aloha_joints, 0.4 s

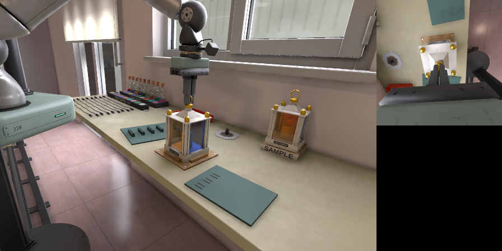R joints -54 46 -52 93 41 61 24, 564 185 924, 0 0 -100, -56 -83 0, 3. Torso joints 498. Base. Camera 715 -400 1052, -23 91 -33, 96 26 5
[-0.947, 0.809, -0.916, 1.624, 0.710, 1.070, 0.415, 0.03, 0.498, 0.000, 0.000, 0.000]

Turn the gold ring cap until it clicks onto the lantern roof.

[-0.946, 0.802, -0.916, 1.619, 0.701, 1.082, 0.415, 0.00, 0.498, 0.000, 0.000, 0.000]
